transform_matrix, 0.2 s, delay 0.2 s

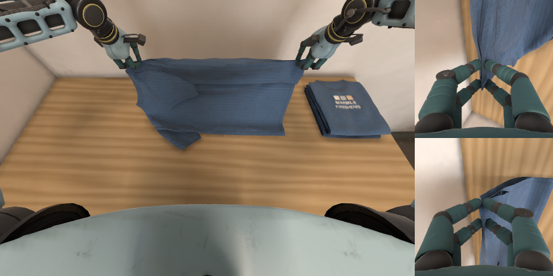R 614 -342 281, 43 0 -90, -90 0 -43, 0, tips 18 -10 128, 19 6 128, -19 8 128, -19 -8 129. L 614 263 279, 43 0 -90, -90 0 -43, 0, tips 19 7 131, 19 -9 132, -19 -10 132, -19 7 132. Base. Head 0 62. Camera 118 0 634, 47 0 -88, 0 -100 0
right matrix: -0.001 -0.903 0.429 0.614 -1.000 0.000 -0.002 -0.342 0.002 -0.429 -0.903 0.281; gripper: 0.000; thumb: 0.018 -0.010 0.128; index: 0.019 0.006 0.128; middle: -0.019 0.008 0.128; ring: -0.019 -0.008 0.129
left matrix: -0.001 -0.903 0.429 0.614 -1.000 -0.001 -0.004 0.263 0.005 -0.429 -0.903 0.279; gripper: 0.000; thumb: 0.019 0.007 0.131; index: 0.019 -0.009 0.132; middle: -0.019 -0.010 0.132; ring: -0.019 0.007 0.132
base: 0.000 0.000 0.000
head: 0.000 1.081

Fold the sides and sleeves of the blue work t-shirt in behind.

right matrix: -0.009 -0.885 0.466 0.645 -1.000 0.008 -0.005 -0.342 0.001 -0.466 -0.885 0.278; thumb: 0.019 0.014 0.113; index: 0.019 -0.029 0.099; middle: -0.019 -0.028 0.099; ring: -0.019 0.029 0.098
left matrix: -0.002 -0.889 0.458 0.644 -1.000 -0.001 -0.005 0.263 0.005 -0.458 -0.889 0.276; thumb: 0.019 -0.025 0.108; index: 0.019 0.035 0.093; middle: -0.019 0.035 0.093; ring: -0.019 -0.037 0.092
head: -0.002 1.079
